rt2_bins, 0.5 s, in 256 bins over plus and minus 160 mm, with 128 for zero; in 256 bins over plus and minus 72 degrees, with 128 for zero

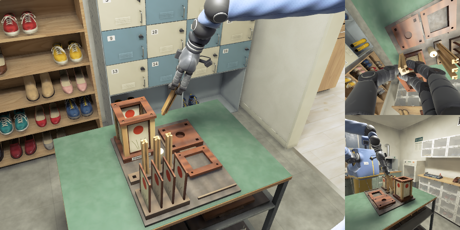R 849 -192 284, 29 20 -93, -78 61 -12, 3, tips 0 -16 176, 15 17 179, -15 1 175. Base. Camera 67 369 880, 65 -46 -61, -56 -83 2

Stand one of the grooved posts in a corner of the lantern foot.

0 129 125 70 129 126 128 255 128 130 128 128 127 128 128 128 128 128 128 128
